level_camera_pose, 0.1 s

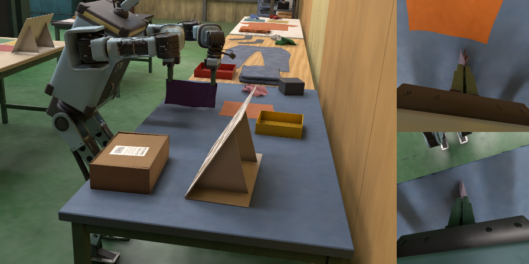R -117 526 2184, 0 100 -1, 21 1 98, 2. L 88 526 2138, -1 100 0, -22 0 -97, 2. Base. Camera 662, 1 34 94, 100 -3 0
R471632796500600499521501598002 L522631784499600500478500403002 B500500500

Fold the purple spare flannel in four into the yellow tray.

R470631791500600499521501598004 L521631779499600500478500402005
